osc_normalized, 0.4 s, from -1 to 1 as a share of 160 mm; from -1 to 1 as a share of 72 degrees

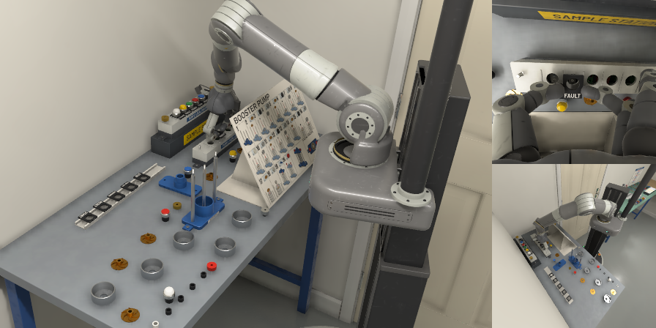R 507 -420 934, 8 -8 -99, -33 -94 5, 26, tips 0 -27 158, 30 114 166, 0 22 160, -30 111 167. Base. Camera 140 1292 1903, 13 -84 -53, -98 -19 6

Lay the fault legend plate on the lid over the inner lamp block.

[0.003, 0.001, -0.023, 0.000, 0.000, 0.000, 0.85, 0.000, 0.000, 0.000, 0.000, 0.000, 0.000, 0.000, 0.000, 0.000, 0.000, 0.000, 0.000, 0.000, 0.000, 0.000]
